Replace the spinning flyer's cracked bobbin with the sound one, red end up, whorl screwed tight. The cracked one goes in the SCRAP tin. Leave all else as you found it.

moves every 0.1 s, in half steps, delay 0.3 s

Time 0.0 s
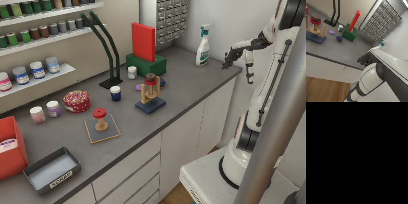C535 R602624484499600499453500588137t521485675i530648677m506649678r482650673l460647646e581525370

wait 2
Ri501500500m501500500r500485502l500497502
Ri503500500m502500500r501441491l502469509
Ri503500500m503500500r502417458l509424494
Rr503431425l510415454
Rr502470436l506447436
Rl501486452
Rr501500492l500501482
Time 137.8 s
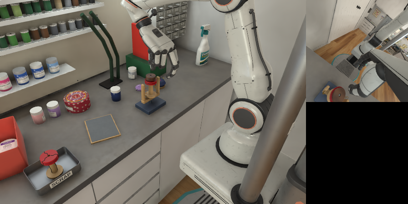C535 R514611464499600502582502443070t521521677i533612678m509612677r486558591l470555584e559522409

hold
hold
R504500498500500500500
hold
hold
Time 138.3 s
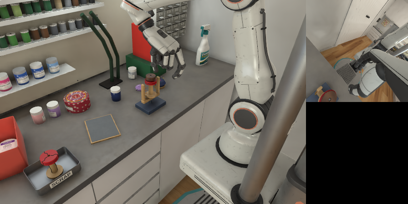C535 R516611461500600501589500454070t521521677i533612678m509612677r486557594l470555584e560521406

hold
hold
hold
hold
hold
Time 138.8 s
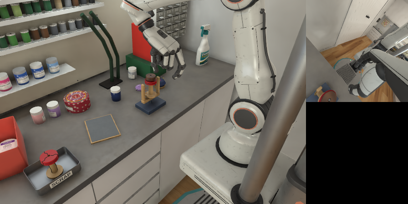C535 R516611461500600501589500454070t521521677i533612678m509612677r486557594l470555584e560521406

hold
hold
hold
hold
hold
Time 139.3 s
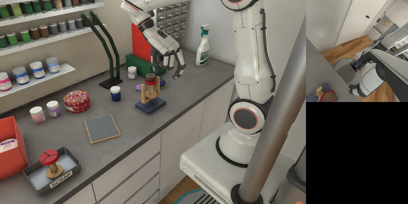C535 R516611461500600501589500454070t521521677i533612678m509612677r486557594l470555584e560521406

done
